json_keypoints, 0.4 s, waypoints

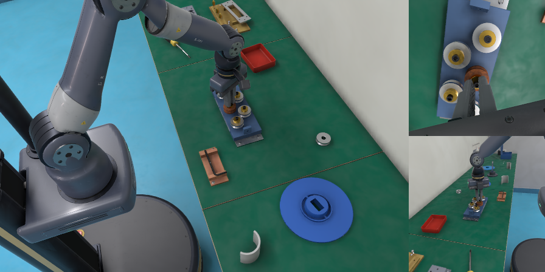R 513 123 65, -1 1 -100, -88 -47 0, 9. Base. Camera 290 -576 844, 11 60 -79, 95 -30 -10
{"arm": {"points": [514.5, 121.8, 184.7, 526.2, 129.6, 64.6, 500.6, 115.9, 64.8]}, "base": [0.0, 0.0, 0.000]}

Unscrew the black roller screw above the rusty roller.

{"arm": {"points": [514.4, 122.4, 184.9, 515.7, 136.5, 64.9, 511.5, 108.5, 64.9]}, "base": [0.8, -0.4, 0.000]}
